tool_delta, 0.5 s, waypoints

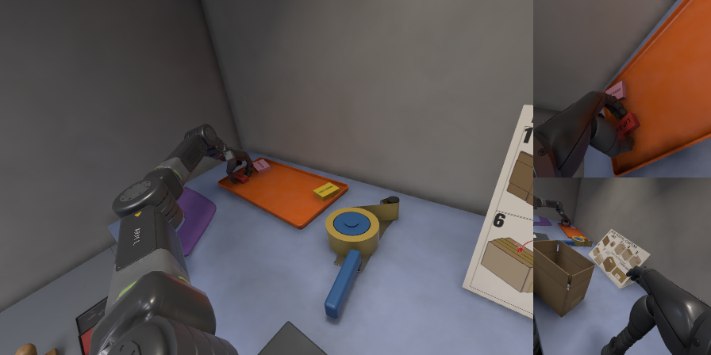R 423 200 -331, -18 91 37, 23 -33 92, 96, tips 14 -27 114, 21 121 114, 4 121 116, -13 122 112, -28 116 93. L -182 418 780, -15 97 16, -72 0 -69, 44, tips 15 -17 124, 23 -77 125, 6 -77 125, -10 -40 66, -21 -40 59. Base. Head 64 24. Camera 1239, -10 49 87, 98 21 0

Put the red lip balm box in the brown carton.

R500500500500500500500t501500500i500500500m500500500r500499500l499502498 L500500500500500500466t500491500i500509500m500509500r500500500l500500500 B500500500
